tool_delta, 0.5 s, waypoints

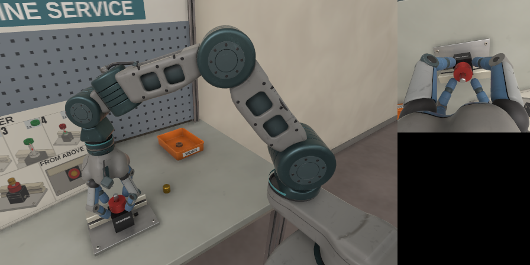R -229 426 440, 0 100 0, -93 0 37, 56, tips 0 -37 158, 38 0 158, 0 38 157, -37 0 157. Base. Camera 515, -2 47 88, 100 4 0

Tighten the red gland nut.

R500500500500500378501t500500500i500500500m500500500r499500500 B500500500
